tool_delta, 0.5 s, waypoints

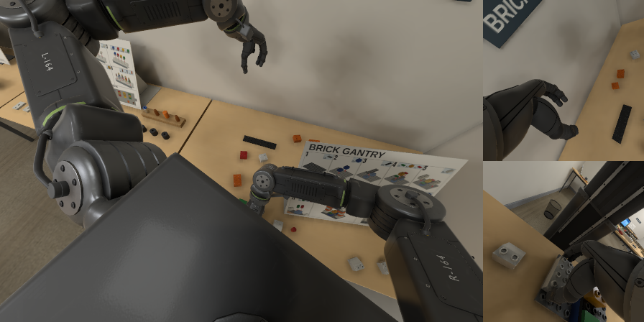R 48 613 90, 1 100 -1, -41 0 -91, 60, tips 13 3 104, 20 75 105, 5 75 105, -9 36 47, -18 35 43. L 34 290 486, 0 100 0, -74 0 -67, 45, tips 12 -10 104, 20 -68 105, 5 -68 105, -8 -34 55, -18 -33 50. Base. Camera 1415, 0 88 48, 100 0 0

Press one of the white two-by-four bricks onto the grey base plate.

R501500487500500500518t500489499i500511500m500511500r500498503l500499503 L500500500500500500501t500500500i500500500m500500500l501500500 B500500500
